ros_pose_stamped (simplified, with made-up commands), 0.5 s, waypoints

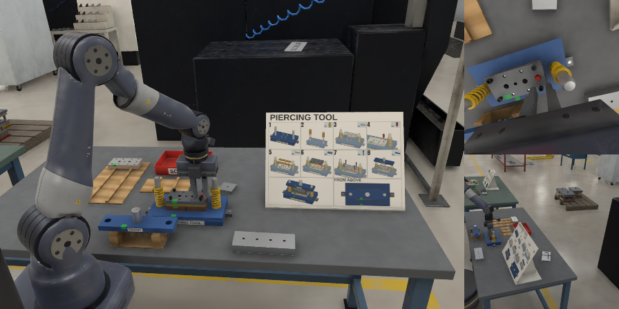R 395 -230 85, 0 0 -100, 2 -100 0, 20. Base. Camera -494 -471 650, 89 14 -43, 13 -99 -4
pose: {position: {x: 0.3950, y: -0.2304, z: 0.0854}, orientation: {x: 1.000, y: 0.011, z: 0.000, w: 0.001}}
gripper: {position: 0.0196}
base: {forward: 0.0000, left: 0.0000, turn_left: 0.000}

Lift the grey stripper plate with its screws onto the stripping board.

pose: {position: {x: 0.3950, y: -0.2303, z: 0.0782}, orientation: {x: 1.000, y: 0.011, z: -0.002, w: -0.001}}
gripper: {position: 0.0136}
base: {forward: 0.0000, left: 0.0001, turn_left: 0.000}
